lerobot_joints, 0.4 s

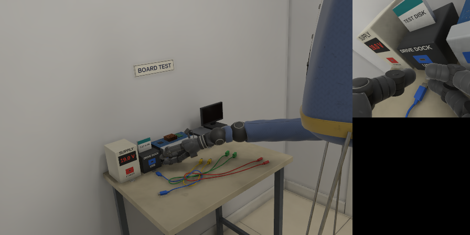R joints 0 26 -18 99 -19 -12 157, 800 -152 76, 80 50 -32, 21 -74 -64, 14, tips 0 -5 171, 15 27 160, -15 37 178. Torso joints 915. Base. Camera 53 648 585, 60 -74 -29, -79 -60 -10
{"j1.pos": 0.3, "j2.pos": 26.0, "j3.pos": -18.3, "j4.pos": 98.5, "j5.pos": -18.8, "j6.pos": -12.2, "j7.pos": 157.3, "grip.pos": 9, "thumb_x.pos": 0.0, "thumb_y.pos": -4.7, "thumb_z.pos": 171.3, "index_x.pos": 15.2, "index_y.pos": 27.3, "index_z.pos": 160.1, "middle_x.pos": -15.2, "middle_y.pos": 36.8, "middle_z.pos": 178.4, "t1.pos": 914.9, "forward.pos": 0.0, "left.pos": 0.0, "turn_left.pos": 0.0}

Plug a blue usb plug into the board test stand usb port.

{"j1.pos": -2.0, "j2.pos": 25.2, "j3.pos": -18.5, "j4.pos": 104.0, "j5.pos": -17.8, "j6.pos": -16.3, "j7.pos": 157.0, "grip.pos": 9, "thumb_x.pos": 0.0, "thumb_y.pos": -4.7, "thumb_z.pos": 171.4, "index_x.pos": 15.2, "index_y.pos": 27.5, "index_z.pos": 160.2, "middle_x.pos": -15.2, "middle_y.pos": 37.4, "middle_z.pos": 178.5, "t1.pos": 914.9, "forward.pos": 0.0, "left.pos": 0.0, "turn_left.pos": 0.0}
